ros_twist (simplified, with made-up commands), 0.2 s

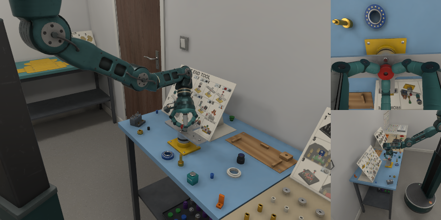R 543 -181 947, 0 -1 -100, 84 55 0, 26, tips 0 -22 135, 19 11 136, -18 11 135. Base. Camera -353 -639 1529, 76 47 -44, 52 -85 -2

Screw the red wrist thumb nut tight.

twist: {linear: {x: -0.003, y: -0.003, z: 0.001}, angular: {x: -0.04, y: -0.01, z: -0.21}}
gripper: {position: 0.012}
thumb: {thumb_x: 0.000, thumb_y: 0.000, thumb_z: 0.000}
index: {index_x: 0.000, index_y: 0.000, index_z: 0.000}
middle: {middle_x: 0.000, middle_y: 0.000, middle_z: 0.000}
cmd_vel: {linear: {x: 0.000, y: 0.000}, angular: {z: 0.00}}
